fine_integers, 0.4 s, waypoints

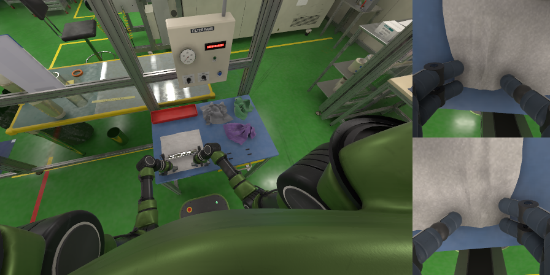R 382 -48 817, 0 0 -100, 0 -100 0, 38, tips 0 -29 146, 12 26 146, -12 26 146. L 382 167 817, 1 0 -100, 0 -100 0, 38, tips 0 29 146, 12 -26 146, -12 -26 146. Base. Camera 93 -15 1753, 45 -11 -88, -23 -97 0
38159,-4789,81716,31369,-69,19,3790,0,-2903,14565,1152,2600,14637,-1151,2594,14647,38225,16682,81699,-31368,41,-137,3763,0,2865,14554,1152,-2605,14636,-1151,-2612,14622,0,0,0

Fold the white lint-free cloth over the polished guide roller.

38079,-4326,81466,31384,-70,-9,2512,0,-2204,14565,1151,1934,14623,-1151,1963,14640,38194,16204,81359,-31383,34,-97,2554,0,2174,14562,1151,-1949,14630,-1152,-2012,14613,0,-1,1
